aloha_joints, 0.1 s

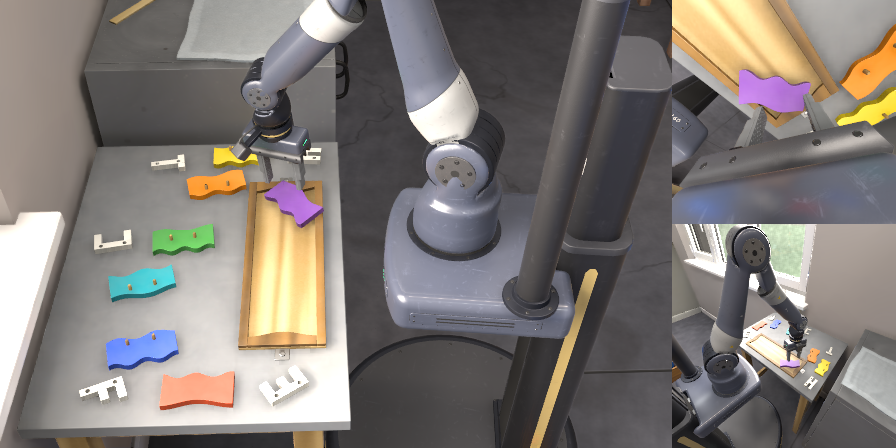R joints 15 30 111 -7 42 97, 374 -104 919, -8 -7 -99, 96 -29 -6, 55. Torso joints 537. Base. Camera 174 1019 1921, 7 -71 -70, -100 -9 0
[0.262, 0.526, 1.942, -0.128, 0.738, 1.694, 0.50, 0.537, 0.000, 0.000, 0.000]

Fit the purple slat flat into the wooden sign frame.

[0.239, 0.523, 1.952, -0.157, 0.754, 1.393, 0.50, 0.537, 0.000, 0.000, 0.000]
